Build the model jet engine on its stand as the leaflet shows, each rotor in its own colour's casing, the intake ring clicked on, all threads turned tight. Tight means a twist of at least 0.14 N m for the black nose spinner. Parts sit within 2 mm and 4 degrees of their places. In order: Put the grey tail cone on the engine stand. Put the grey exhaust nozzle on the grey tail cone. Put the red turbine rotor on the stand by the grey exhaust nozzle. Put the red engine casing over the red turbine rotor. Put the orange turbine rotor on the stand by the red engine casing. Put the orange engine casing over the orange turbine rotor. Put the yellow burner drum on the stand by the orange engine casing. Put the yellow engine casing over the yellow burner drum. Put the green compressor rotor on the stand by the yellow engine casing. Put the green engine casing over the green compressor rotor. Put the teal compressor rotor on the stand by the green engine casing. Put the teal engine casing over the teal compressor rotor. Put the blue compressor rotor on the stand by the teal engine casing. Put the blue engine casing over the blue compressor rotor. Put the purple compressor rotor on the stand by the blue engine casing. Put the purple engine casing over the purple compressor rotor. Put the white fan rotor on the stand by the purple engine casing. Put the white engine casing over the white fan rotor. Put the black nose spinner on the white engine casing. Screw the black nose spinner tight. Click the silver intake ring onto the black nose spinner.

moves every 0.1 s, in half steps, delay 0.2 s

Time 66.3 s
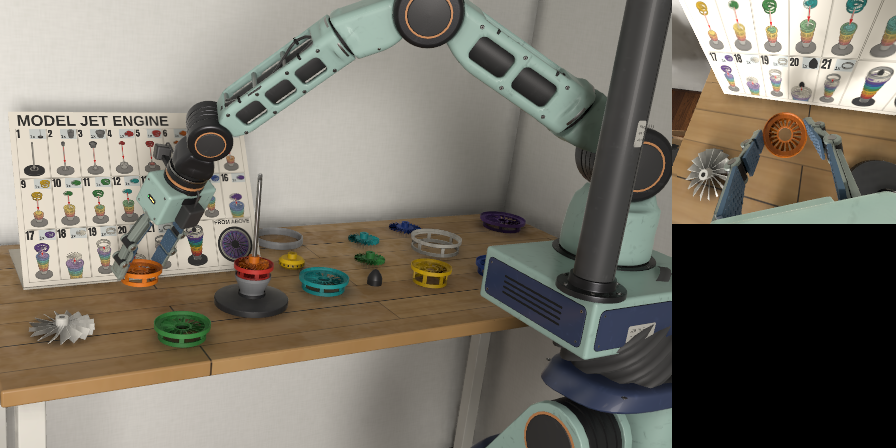C518 R432622554461587531562500578070e531512523

R549408503499512498500
R553408503499514498500
R556408505500514500500
R557410504500514500500
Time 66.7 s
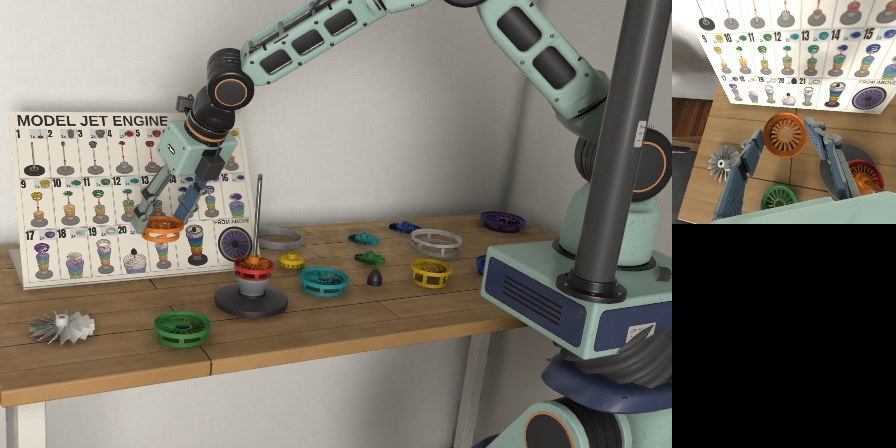C518 R441602555463586534568500574070e542497521

R557410504499516498500
R559410504501516498500
R564416504501516498500
R570424505499518498500
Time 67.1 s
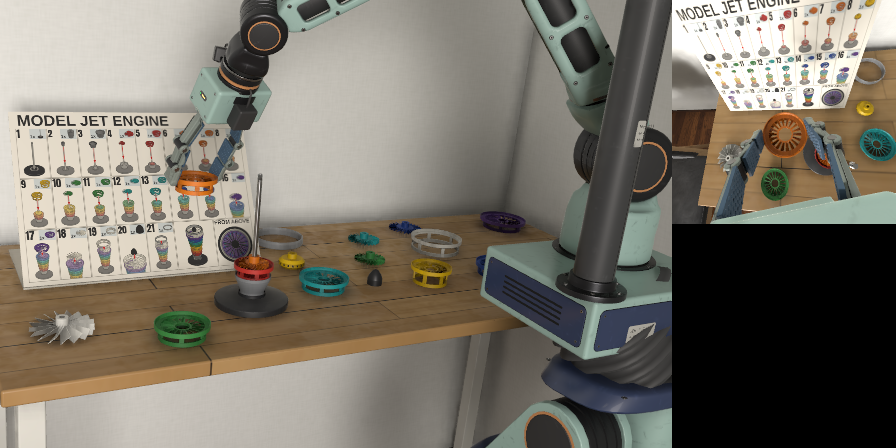C518 R454582556466586537575501566070e557485521

R576442505499520498500
R576470505499518498500
R558498506501514498500
R532518503501510498500
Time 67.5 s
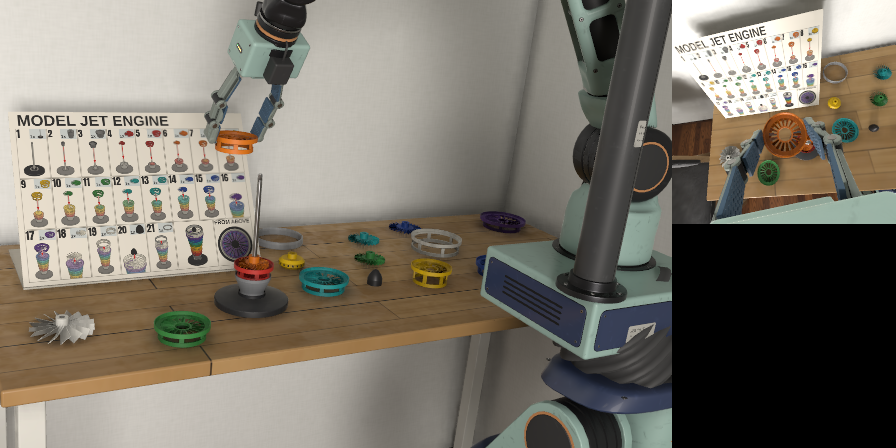C518 R469566557471587541583501556070e571476521

R510520499
R502512499
R500504500
hold
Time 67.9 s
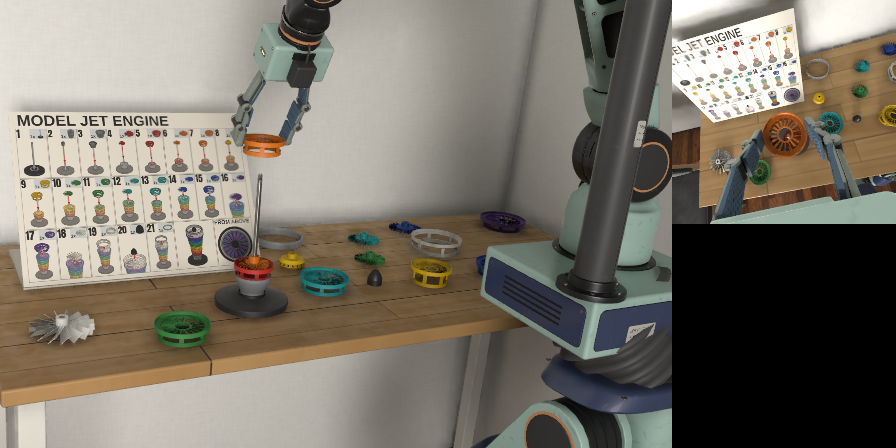C518 R477568557475587544587500550070e576474522

R500502500
hold
hold
hold
R500520500
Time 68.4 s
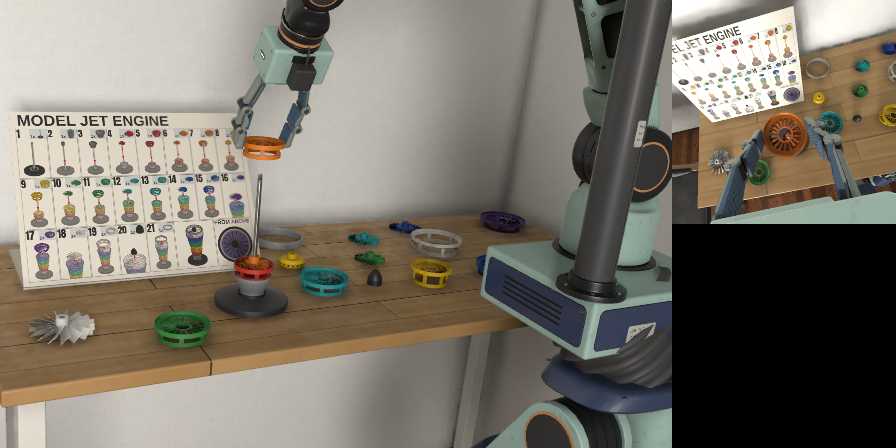C518 R477568558475587544587500550070e576475522

R501544502
R499570502
R498584501
R500596500
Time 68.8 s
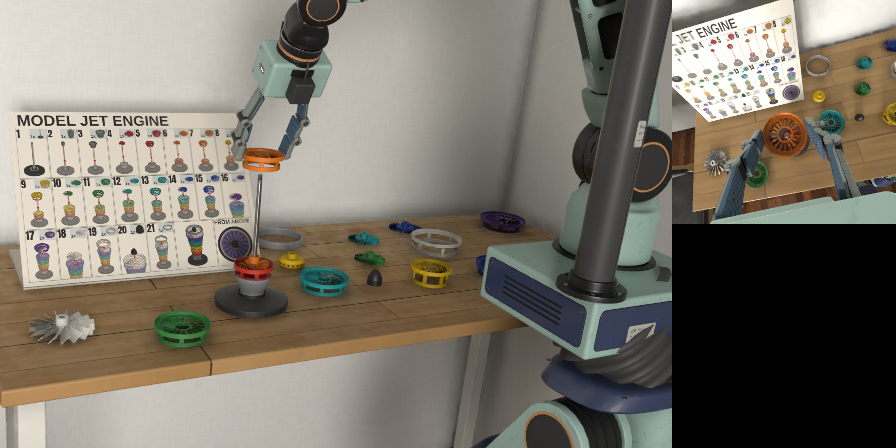C518 R477575558476587544587499550070e574475521

R502596499
R502598499
R499594498
R499578498
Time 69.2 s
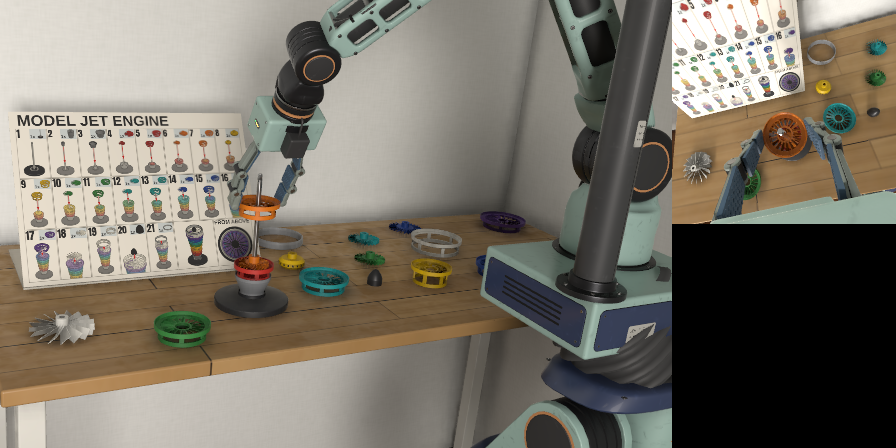C518 R477596558476587544587499550070e564480517

R500562500
R500538500
R502522499
R502516499
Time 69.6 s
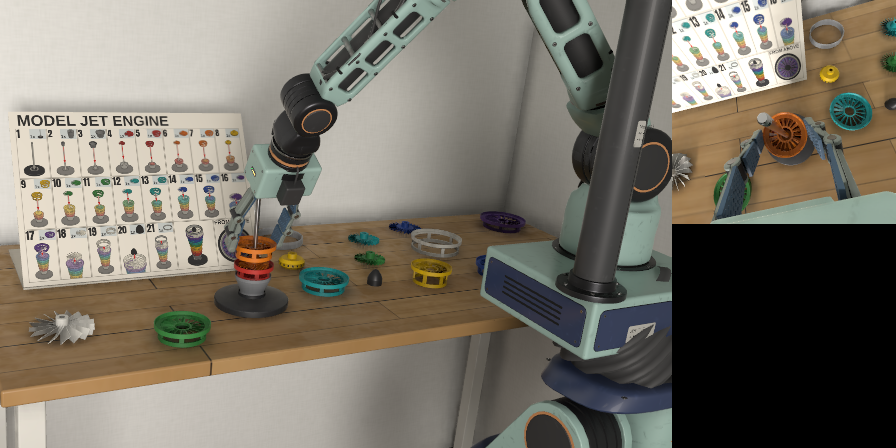C518 R477612558476587544587499550070e554488513

R500514500
hold
hold
hold
